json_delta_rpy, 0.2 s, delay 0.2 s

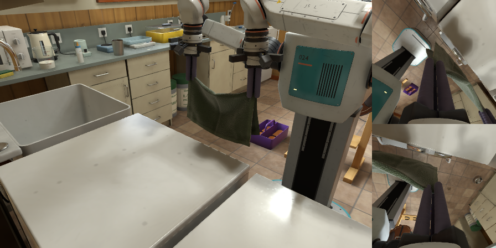R 433 -346 209, 1 -5 -100, 87 -50 3, 9. L 434 -84 209, 0 5 -100, 87 -50 -3, 9. Camera 1100 282 488, -63 -63 -46, -70 72 -2

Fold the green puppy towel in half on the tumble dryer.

{"right": {"grip": 0.04}, "left": {"grip": 0.04}}
